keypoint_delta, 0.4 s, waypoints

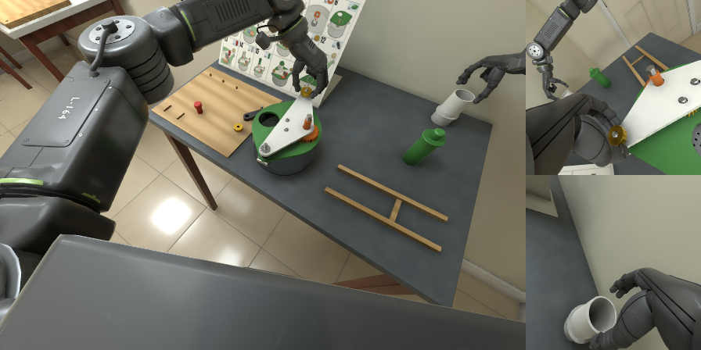R 553 377 477, 0 100 0, -3 0 100, 63, tips 13 2 104, 20 77 106, 5 77 105, -9 33 55, -18 33 50. L 106 352 446, 0 100 0, -92 0 39, 28, tips 12 -20 104, 20 -60 106, 5 -61 106, -9 -36 47, -18 -35 42. Base. Head 10 60. Camera 487, 0 87 50, 100 0 0

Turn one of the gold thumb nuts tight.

R500500500500501496500501505t500500500i501500500m500500500r500500500l500500500 L501502499494499465506499534t500502500i500498500m500498500r500502505l500502504 B500500500
